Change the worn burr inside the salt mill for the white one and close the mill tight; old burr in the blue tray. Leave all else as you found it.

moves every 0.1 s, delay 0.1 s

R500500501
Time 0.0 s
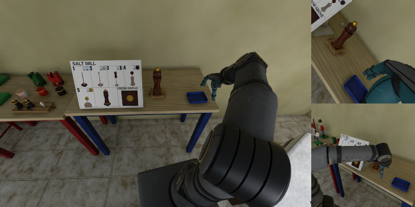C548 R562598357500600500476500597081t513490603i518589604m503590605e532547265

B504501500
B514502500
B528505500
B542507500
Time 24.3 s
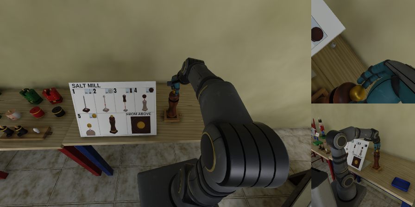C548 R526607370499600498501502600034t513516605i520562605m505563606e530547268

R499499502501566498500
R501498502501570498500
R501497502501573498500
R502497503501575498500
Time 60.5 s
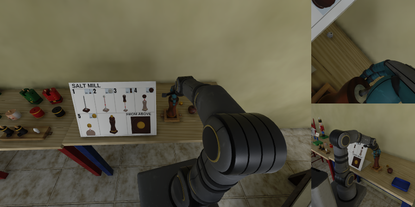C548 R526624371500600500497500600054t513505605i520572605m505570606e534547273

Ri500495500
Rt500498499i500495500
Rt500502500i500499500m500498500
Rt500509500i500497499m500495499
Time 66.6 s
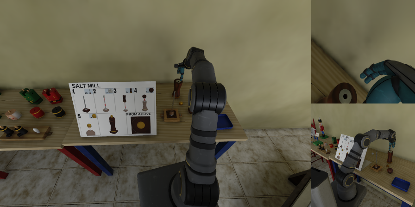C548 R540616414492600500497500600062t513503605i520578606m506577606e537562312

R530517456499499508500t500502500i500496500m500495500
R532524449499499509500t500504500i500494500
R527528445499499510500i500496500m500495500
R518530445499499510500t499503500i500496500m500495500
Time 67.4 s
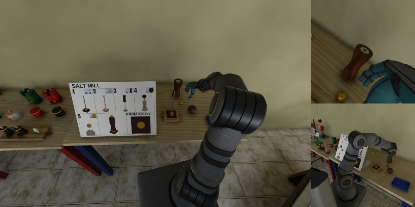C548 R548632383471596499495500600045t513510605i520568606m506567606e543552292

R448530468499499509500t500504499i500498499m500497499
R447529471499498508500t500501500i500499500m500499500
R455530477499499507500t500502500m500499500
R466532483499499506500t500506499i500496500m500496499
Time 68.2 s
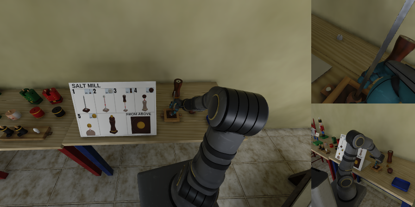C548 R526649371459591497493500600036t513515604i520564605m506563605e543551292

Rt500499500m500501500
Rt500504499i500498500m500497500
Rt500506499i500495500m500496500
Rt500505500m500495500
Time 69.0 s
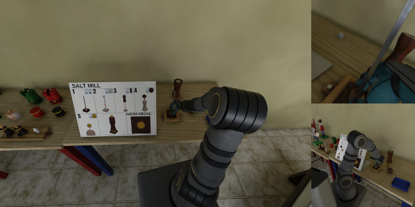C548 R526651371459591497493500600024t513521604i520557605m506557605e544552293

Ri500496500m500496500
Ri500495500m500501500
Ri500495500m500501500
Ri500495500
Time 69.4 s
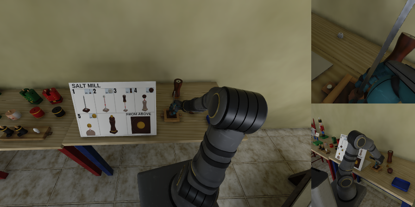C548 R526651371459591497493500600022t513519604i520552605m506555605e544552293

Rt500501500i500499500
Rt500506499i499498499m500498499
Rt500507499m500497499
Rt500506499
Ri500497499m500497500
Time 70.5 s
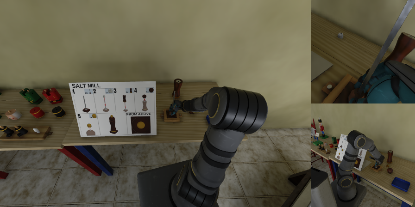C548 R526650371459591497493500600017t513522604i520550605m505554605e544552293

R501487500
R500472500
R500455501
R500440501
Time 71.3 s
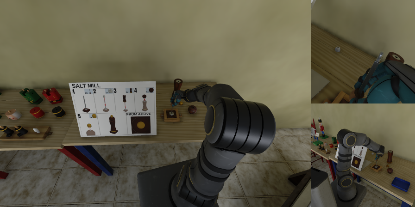C548 R526628371460591497493500600017t512522604i520549605m506553605e536548280

R501425500t502513497
R502432500i499494498
R505442499
R511460498
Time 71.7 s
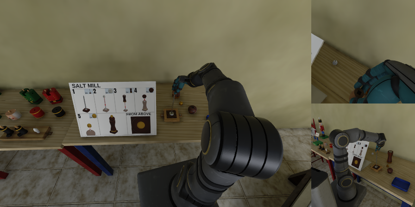C548 R526605371460591497493500600016t513522604i520549606m505553605e533547272

R519480497t501508498i499496499m500496499
R530501495
R541519493
R551532491i499495498
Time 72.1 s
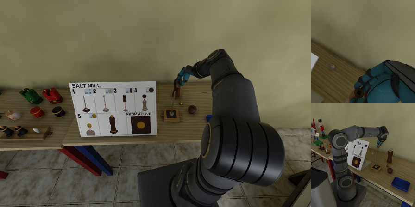C548 R531595370460591497493500600017t513522605i520550606m505553605e532547271

R557540490
R559543489t500510498m500495498
R560545488t501512497i499495498
R561545488t501513496i499494498m500494497
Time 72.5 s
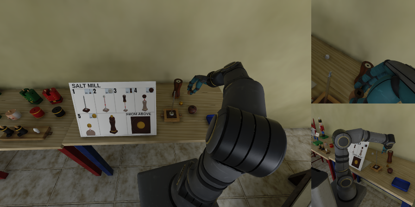C548 R547606367459591497493500600017t513522605i520549605m505553605e536547275

R561545488
R561545488t501512497
R561545488e537514525
R561545488
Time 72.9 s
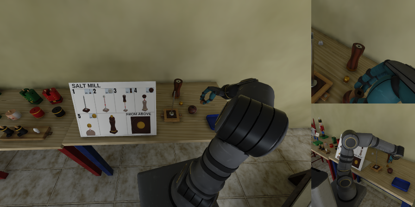C548 R566620363459591497493500600016t513523604i520549605m506553605e544549283

R561545488
R558544489
R553543490
R542540492
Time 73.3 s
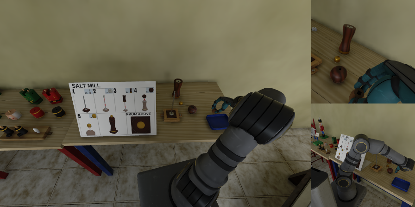C548 R585634360459591497493500600016t513522604i520549605m506553605e557555291

R528535494500500499500
R514527497
hold
Rt501511497i499496498m499495498
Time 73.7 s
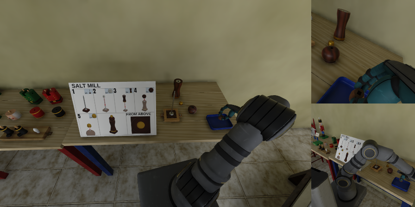C548 R596645357459591497493500600016t513522604i520549605m506553605e566562295

Rt501509498i499497499m499496499
hold
hold
Ri500495499m500495498
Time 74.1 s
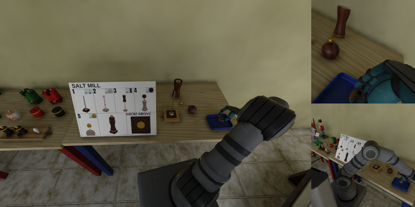C548 R596647357460591497493500600017t513522604i520550605m505553605e567562296

R500501500
R500505500
R500511500
R500518501
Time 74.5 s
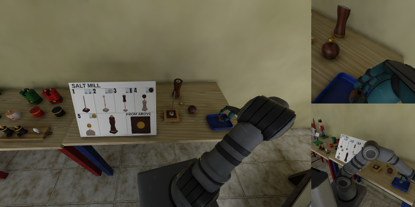C548 R596648357460592497493500600016t513522604i521549606m505553605e567562296

R500522501
R500520501
R500516500t500506499i499497499m500496499
R500509500t500502500i500499500m500499500
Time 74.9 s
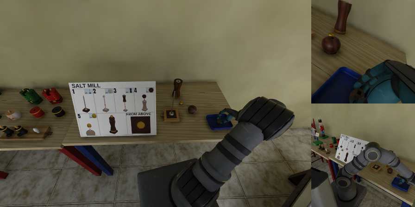C548 R596654358460591497492500600016t513522604i521549606m505553605e569565297

Rt500499500i500501500m500501500
Ri500501500m500502500
Rt500499500i500502500m500502500
Rt500498500i500503500m500503500
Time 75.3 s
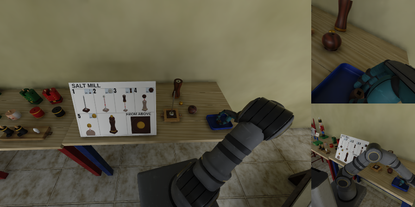C548 R596656357460592497493500600020t513520605i521550606m505555605e570566298

Rt500495500i500508500m500505500
Rt500493500i500512500m500507500
Rt500496500m500505500
Rt500499500i499505500
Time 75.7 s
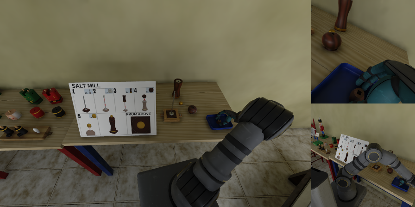C548 R596656357460592497493500600033t512515605i521560606m505561605e570566298

Rt500501500
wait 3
R500492500m500501500
R499481501t500499500i500502500m500502500
R497465502
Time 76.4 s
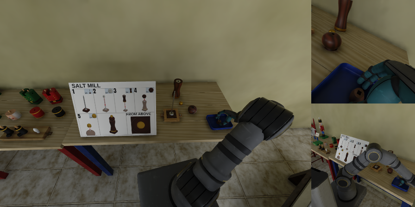C548 R596655357460592497493500600035t512515605i520563606m505563605e569565297

R493452504t500498500
R484445509m500501500
R473444515i500501500m500501500
R461450521
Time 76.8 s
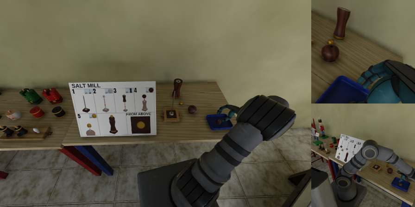C548 R595643358460592497493500600038t512514605i520564606m505564605e564560295

R452455527t500499500m500501500
R447460529
R445463531500499501500i500501500m500501500
R443466531500498501500
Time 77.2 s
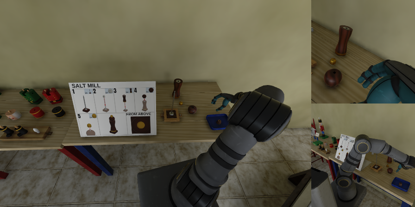C548 R582628365460592497493500600040t512513605i520565606m505565605e555554291

R442469532500497501500
R440474533500496500500
R439477534500496500500
R438482535500495500500
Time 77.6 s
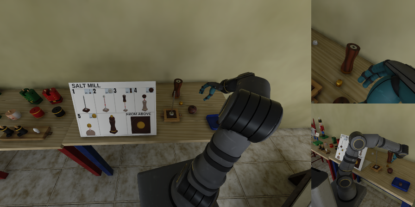C548 R564618375460591496490501600040t512513605i520566606m505566605e547551290

R437486535501494500500
R436490536501493500500
R436493536501492501500
R436495536500491501500
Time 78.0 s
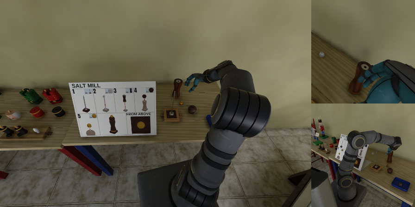C548 R545613386460592493484500599040t512513605i520566606m505566605e544552293

R436497536500491501500
R436498536500491500500
R436499536501491500500
R438499535501492500500
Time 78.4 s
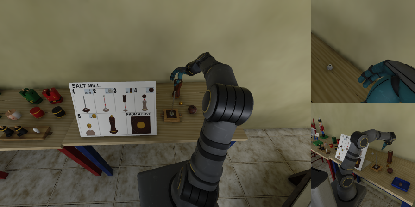C548 R525612397461591489475501597041t512513605i520566606m505566605e542555301

R441499532501492500500
R451499527501494501500
R463499520500495501500
R478499513
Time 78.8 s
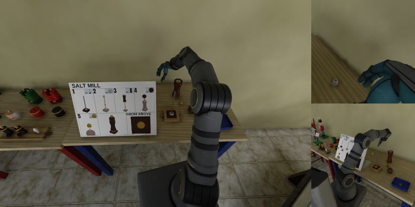C548 R507612407462591486466501594041t512513605i520566606m505566605e538562312

R489499506
hold
R499500500501500500500
hold
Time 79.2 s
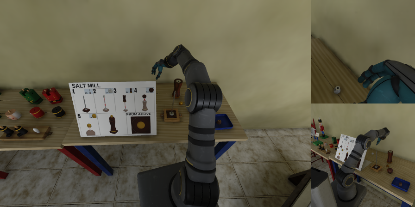C548 R501612410462591485464501593041t512513605i520566606m505566605e536566315

hold
hold
B503497500
B510487500
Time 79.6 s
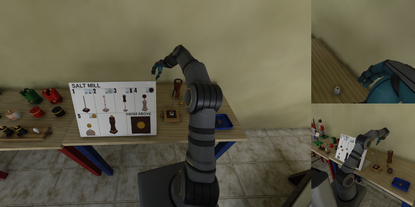C548 R501612410462591485464500593041t512513605i520566606m505566605e536565315

B519476500
R503501503 B524471500
B521475500
B512486500
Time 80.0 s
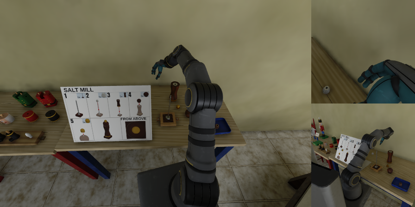C547 R500609410462591486466500594041t512513605i520566606m505566605e532563313

hold
hold
hold
hold
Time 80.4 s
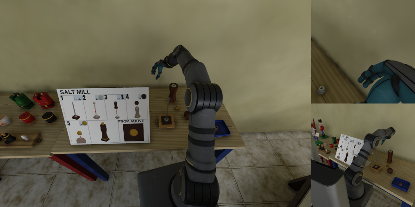C549 R498613408462591485463500593041t512513605i520566606m505566605e534567314

R494505501
R485511501
R471522502
R460531504
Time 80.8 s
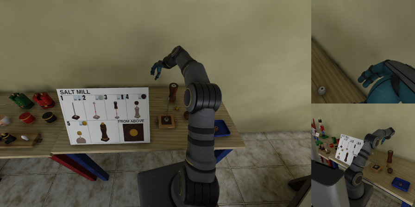C549 R496615408462591485463500593041t512513605i520566606m505566605e533567314

R451538504
R446542505
R446546504
R449550503
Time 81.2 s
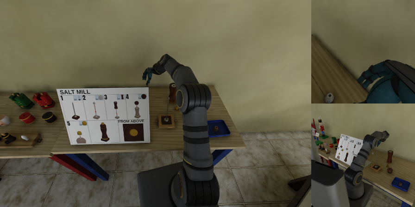C549 R481627410462591485463500593041t512513605i520566606m505566605e528571317

R456554502
R465556501
R476550500
R485540499
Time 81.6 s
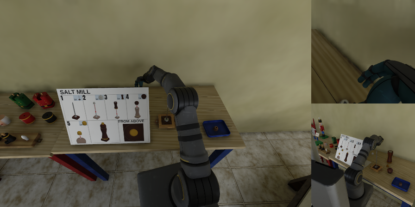C549 R468644410462591485463500593041t512513605i520566606m505566605e522578322

R493525499
hold
hold
hold
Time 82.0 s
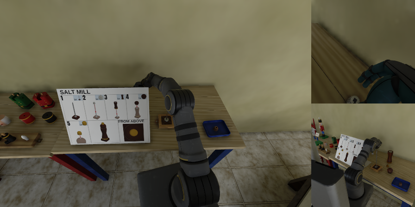C549 R465652410462591485463500593041t512513605i520566606m505566605e520583325

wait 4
R501499499
hold
hold
hold
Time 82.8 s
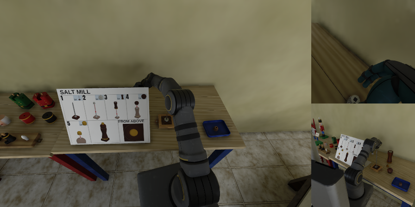C549 R465652410462591485463500593041t512513605i520566606m505566605e521583325

hold
R501506501
R502512501t500501500i500499500
R502519501t501505499i500497499m500497499
R502520500t500501500i500498500m500498500
R501515500
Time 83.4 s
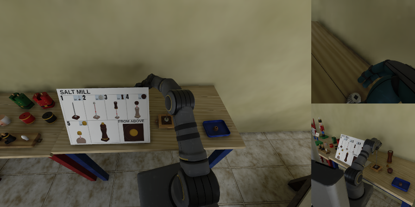C549 R465655410462591485463500593038t513514605i520565606m505566605e521584325

Rt500499500
hold
R500500500t500503500i500496500m500497500
Rt500505500i500494500m500495500
